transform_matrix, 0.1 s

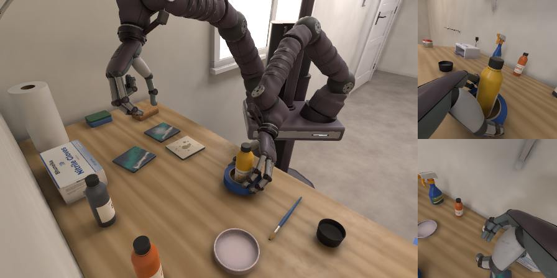R 616 -557 1169, 8 31 -95, 79 -60 -13, 33, tips 15 18 139, 24 65 141, 6 66 140, -9 32 70, -22 32 62. L 597 -313 940, 33 -70 -64, -93 -35 -10, 95, tips 17 2 141, 21 -102 142, 4 -115 137, -13 -112 136, -28 -107 120. Camera 1143 -385 1427, -83 -2 -56, -3 100 0
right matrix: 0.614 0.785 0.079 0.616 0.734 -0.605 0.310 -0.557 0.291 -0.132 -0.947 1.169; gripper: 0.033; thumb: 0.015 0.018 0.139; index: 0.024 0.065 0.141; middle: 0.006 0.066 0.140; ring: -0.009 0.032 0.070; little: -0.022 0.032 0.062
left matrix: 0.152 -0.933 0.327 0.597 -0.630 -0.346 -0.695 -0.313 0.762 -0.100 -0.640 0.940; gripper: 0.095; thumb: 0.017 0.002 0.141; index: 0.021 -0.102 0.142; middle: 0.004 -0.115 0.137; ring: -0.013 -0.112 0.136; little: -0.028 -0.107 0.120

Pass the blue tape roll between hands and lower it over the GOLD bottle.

right matrix: 0.614 0.786 0.079 0.616 0.734 -0.604 0.310 -0.556 0.291 -0.132 -0.947 1.169; index: 0.023 0.066 0.141; middle: 0.006 0.066 0.141
left matrix: 0.155 -0.931 0.332 0.597 -0.628 -0.352 -0.694 -0.312 0.763 -0.101 -0.639 0.927; gripper: 0.081; thumb: 0.013 -0.025 0.138; index: 0.021 -0.084 0.140; middle: 0.004 -0.099 0.140; ring: -0.011 -0.105 0.137; little: -0.028 -0.105 0.121
